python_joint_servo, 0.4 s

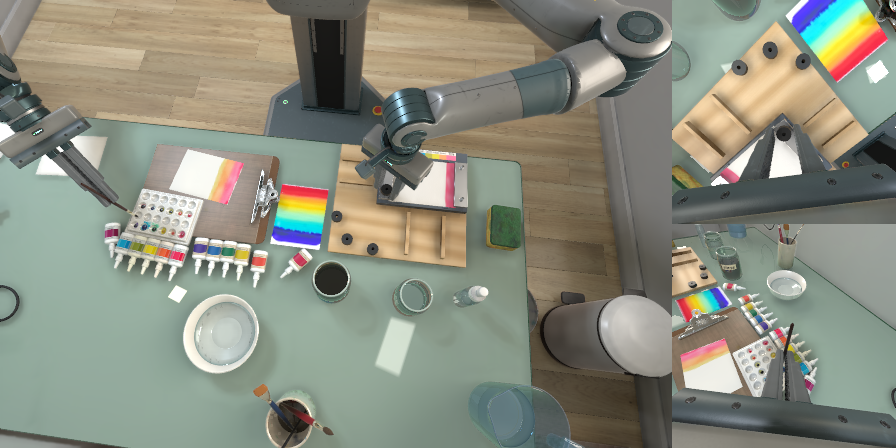R joints 99 72 -99 108 -79 46 -13, 652 -340 140, 48 48 -73, 71 -70 0, 5. L joints 95 46 -97 118 -89 85 -142, 529 213 55, 0 0 -100, -56 -83 0, 33. Torso joints 554. Base. Camera 863 145 770, -31 -5 -95, -12 99 -1
right.servo_j([1.725, 1.252, -1.728, 1.887, -1.382, 0.806, -0.223])
right.gripper.move(0.005)
left.servo_j([1.655, 0.796, -1.690, 2.063, -1.555, 1.491, -2.472])
left.gripper.move(0.033)
torso.move(0.554)
base.move(0.000, 0.000, 0.000)

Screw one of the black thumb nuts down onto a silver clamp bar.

right.servo_j([1.726, 1.252, -1.728, 1.887, -1.382, 0.807, -0.222])
right.gripper.move(0.000)
left.servo_j([1.662, 0.797, -1.696, 2.067, -1.552, 1.488, -1.450])
left.gripper.move(0.038)
